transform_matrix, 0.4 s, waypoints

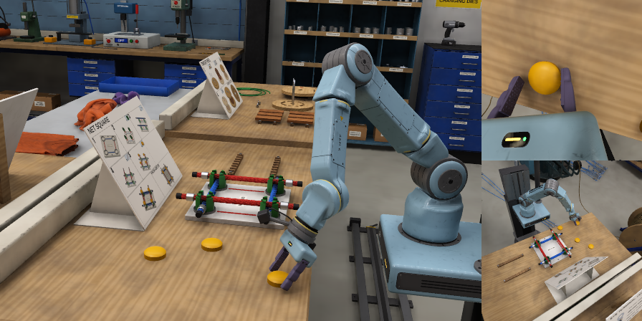R 455 358 18, 50 23 -84, 42 -91 0, 64. Camera 388 1427 616, 14 -94 -31, -99 -16 4
matrix: 0.759 0.420 0.497 0.455 0.354 -0.907 0.228 0.358 0.547 0.003 -0.837 0.018; gripper: 0.064

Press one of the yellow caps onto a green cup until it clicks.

matrix: 0.758 0.421 0.497 0.455 0.354 -0.907 0.229 0.359 0.547 0.002 -0.837 0.017; gripper: 0.042
